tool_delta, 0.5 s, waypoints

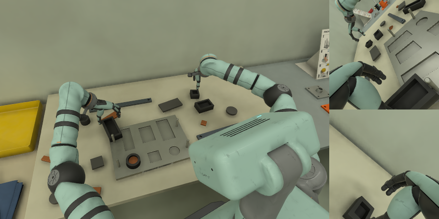R 184 631 798, 0 100 0, -5 0 100, 57, tips 13 5 104, 18 74 105, 3 74 105. L -218 626 539, 0 100 0, -85 0 -52, 68, tips 13 1 105, 18 -80 106, 3 -79 105. Base. Camera 1583, 2 72 69, 100 -3 0

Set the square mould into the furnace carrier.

R500500476500500499499t500500500i500500500m500499500 L502501556500500502501t500500500i500500500m500500500 B500500500
